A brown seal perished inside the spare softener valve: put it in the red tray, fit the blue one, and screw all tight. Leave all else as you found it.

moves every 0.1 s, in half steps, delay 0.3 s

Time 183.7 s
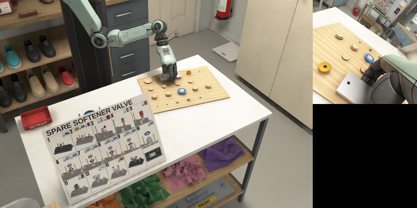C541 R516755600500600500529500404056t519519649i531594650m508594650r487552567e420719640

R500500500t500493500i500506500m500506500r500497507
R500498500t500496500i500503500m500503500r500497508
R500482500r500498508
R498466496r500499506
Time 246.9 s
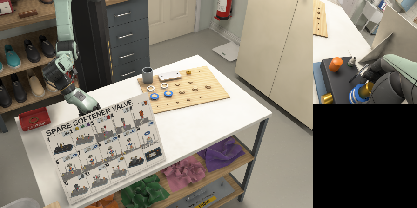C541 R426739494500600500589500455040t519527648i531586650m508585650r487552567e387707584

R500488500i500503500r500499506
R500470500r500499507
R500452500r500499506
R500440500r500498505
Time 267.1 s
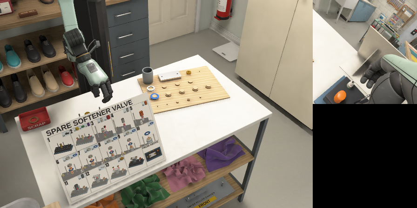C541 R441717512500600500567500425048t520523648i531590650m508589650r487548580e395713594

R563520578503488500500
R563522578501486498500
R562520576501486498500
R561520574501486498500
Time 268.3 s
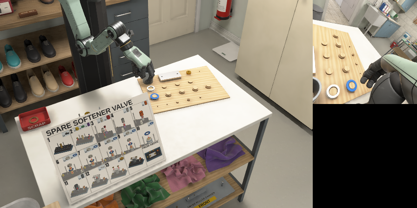C541 R483732563500600499586500449049t520522648i531590650m508590650r487549580e402723622

R508554512501492498500
R500532503
R498512499
R500502500
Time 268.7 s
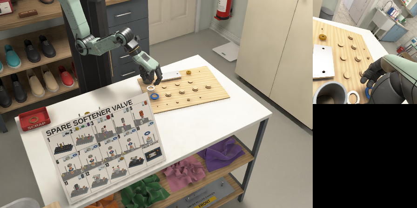C541 R490745573499600500590501456049t520522648i531590650m508590650r487549580e400724629

hold
hold
R500516500
R500532500
R500536500
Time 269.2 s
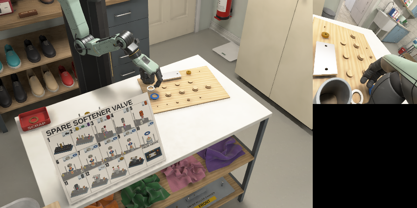C541 R490748573500600500590500457049t520522648i531590650m508590650r487549580e399725630

R500528500t500501500i500499500m500498500
R500518500t500504500i500495500m500495500
R500508500t500508500i500492500m500492500
Rt500511500i500489500m500490500
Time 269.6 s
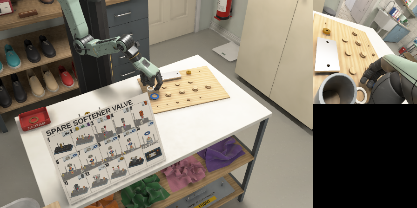C541 R490753573500600500590500457049t520522648i531590650m508590650r487549580e397725631

Rt500510500i500495500m500495500
Rt500497500i500499500m500499500
Rt500506498i499497499m500497498r500500499
R500498500t501514496i499492498m500492497r500500496
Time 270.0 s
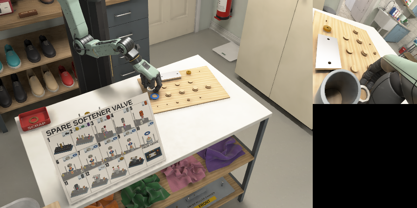C541 R490756573500600500590500457035t520529648i531582650m508583650r487549580e397726632

R500484500t502523494i498490497m500490496
R500464500r500500496
R500446500i498490498m499489497r500500497
R500436500t502521495r500500497
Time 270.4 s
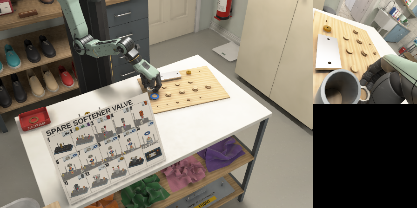C541 R490755573500600500590500457032t519529648i531580650m508581649r487549578e397726632

R500432500r500500497
R497434498i499490497r500501497
R482440478500506500500
R465448454500512500500m500489496r500501497
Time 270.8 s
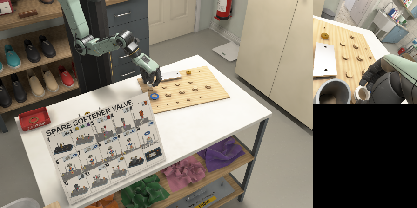C541 R490744573500600500590500457031t519531648i530580650m508581650r487549574e400725629

R450460437502516501500
R441474427502518501500r500501497
R438480420500518500500
R436482420499518502500
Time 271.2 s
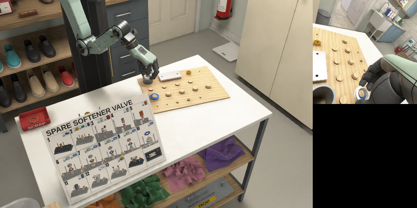C541 R486731568501600499588499453030t519531648i531579650m508581650r487550571e403723624

R437482422499518502500r500501499
R437482422499518502500
R437482422499518502500
R437482422499518502500
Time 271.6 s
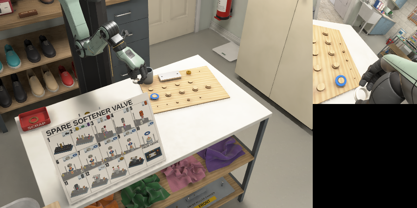C541 R472726551501600500581500441030t519530648i531579650m508581650r487551568e402721617

R437484422499518502500
R437484422500518500500
R437482422500518500500
R437482422499518502500
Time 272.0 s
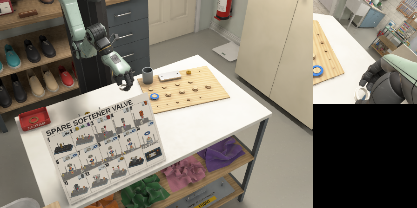C541 R458722533500600500572500431030t519530648i531579650m508581650r487551567e400719609

R437490422499518502500
R439498423499518502500
R440502424499516502500
R444502429497516500500
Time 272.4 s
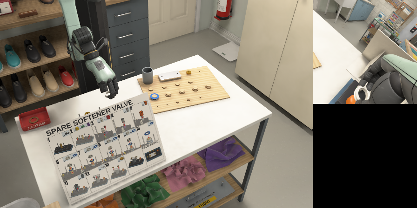C541 R444718515501600501562500421030t519530648i531579650m508581650r487551567e397715598

R456502447497512500500
R471502466499508502500
R487502484
R497500495497502500500
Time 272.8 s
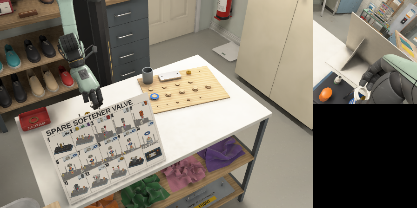C541 R431718499500600501551501414030t519530648i531579650m508581650r487551567e393710590

hold
hold
R502516501
R503532502
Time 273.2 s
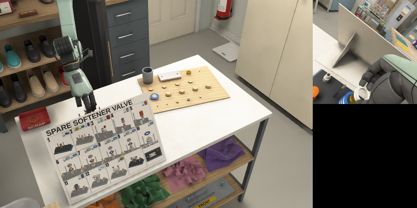C541 R426719494500600500548500412030t519530648i531579650m508581650r487551567e392709588

R503536502
R502532501
R502524501
R500516500
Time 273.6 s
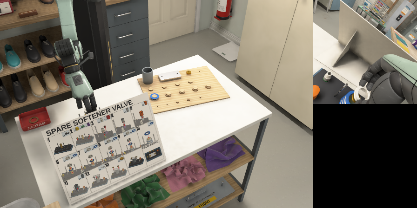C541 R427722494500600500548500412030t519530648i531579650m508581650r487551567e392710589

R500510500
hold
hold
hold
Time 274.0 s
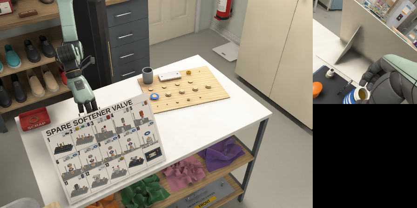C541 R427728494500600500548500412030t519530648i531579650m508581650r487551567e391712592

R500508500
R500518500t501516496i499493498m500492497
R500514500t500506499i500498499m500497499
R500504500t500499500i500501500m500501500
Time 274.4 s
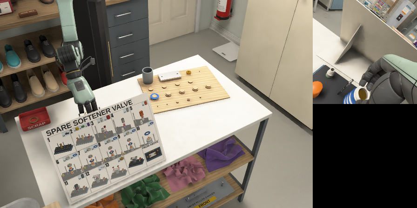C541 R427728494500600500548500412030t519530648i531579650m508581650r487551567e391712592

R500500500
Rt500499500i500501500m500501500
Ri500501500m500501500
Rt500498500i500503500m500503500
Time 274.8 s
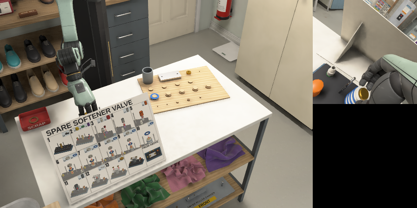C541 R427731494500600500548500412033t519529649i531580650m508582650r487551567e391713593

Rt500493500i500508500m500507500r500499504
Rr500498506
R500488500t500496500r500499508
R500470500r500499507
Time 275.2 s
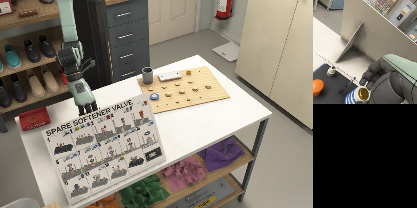C541 R427731494500600500548500412037t519527649i531583650m508584650r487551567e391713593

R500454500r500499506
R499442502r500499504
R516444515t500498500i500503500m500503500
R541456535r500500501
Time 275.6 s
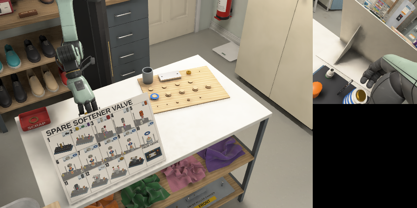C541 R427726494500600500548500412048t519522649i531589650m508590650r487549576e391712592

R563478556m500502500
R574500567
R579518574
R579526571
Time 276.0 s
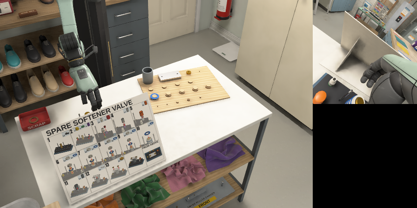C541 R433716499500600499548499412052t519521649i531592650m508592650r487549579e394710589

R577534570
R576538568
R573542569
R573546566
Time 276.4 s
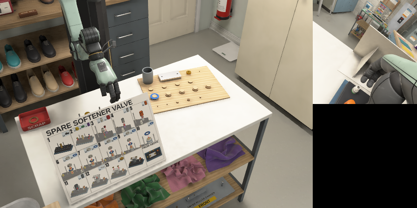C541 R451720515500600499548500412053t519520649i531592650m508592650r487549579e401714599

R573548566
R573548566
R573546566
R572546567
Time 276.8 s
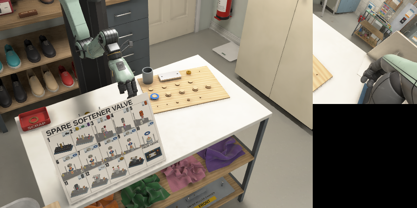C541 R467730530500600500548500412053t519520649i531592650m508592650r487549579e404719611

R570544566
R568544562
R556538552
R541526538
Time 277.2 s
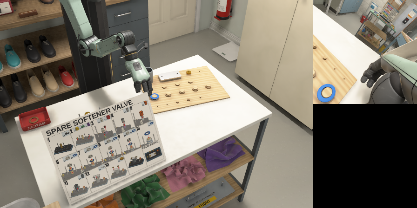C541 R484740545500600500548500412053t519520649i531592650m508592650r487549579e407721620

R524514522
hold
hold
R498502499
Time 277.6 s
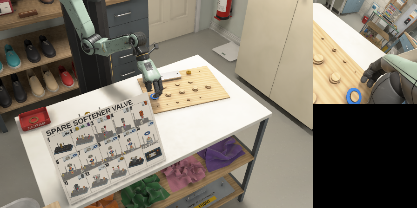C541 R495747556500600500548500412053t519520649i531592650m508592650r487549579e410721625

R500516500
R500530500
R500534500
R500530500t500502500i500499500m500498500
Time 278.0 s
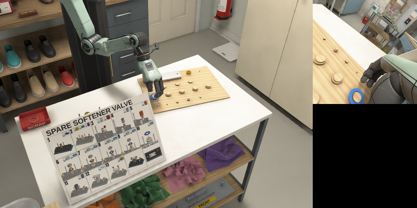C541 R495748556500600500548500412053t519520649i531592650m508592650r487549579e410721625

R500518500t500506500i500495500m500494500
R500508500t500509500i500492500m500491500
Rt500511500i500489500m500489500
Rt500505500i500494500m500495500
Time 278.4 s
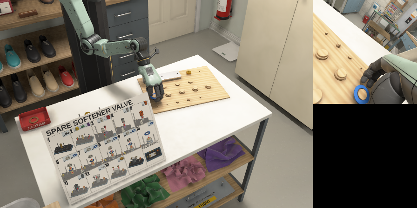C541 R495755556500600500548500412051t519521649i531592650m508591650r487549579e408722626

Rt500499500i499500500m500499499
Rt501509498i499498499m500495498r500500499
R500498500t502519495i499493498m500491496r500500496
R500484500t503527493i499489497m500487496
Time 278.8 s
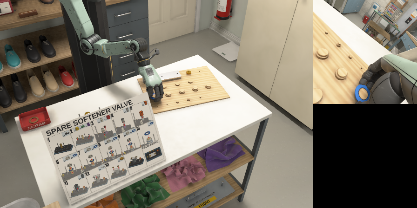C541 R496756556500600500548500412038t519526649i531583650m508584651r487549579e408722626

R497468498t502525494r500500496
R481454485t501517496i499492498m500489497r500500497
R465442467i499493499m499490497r500500497
R451444453t501518496i499492499m499489497r500501497
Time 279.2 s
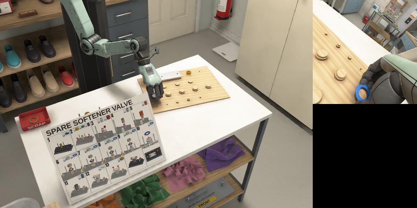C541 R495753556500600500548500412036t520529648i531583649m508584650r487549576e408722626

R438452443t501520495i499491498m499488496r500501497
R432458441t502523494i498489498m500487496r500501497
R432458441t502524493i498489497m500486495r500501497
R433460439r500501497
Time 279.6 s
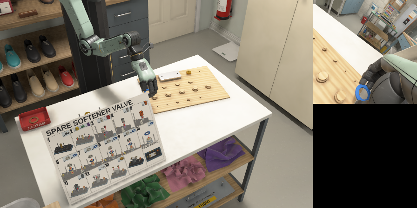C541 R487742548500600500548500412036t520529648i531583650m508584650r487549572e408721622

R432460438
R433460439
R433460439
R432458438
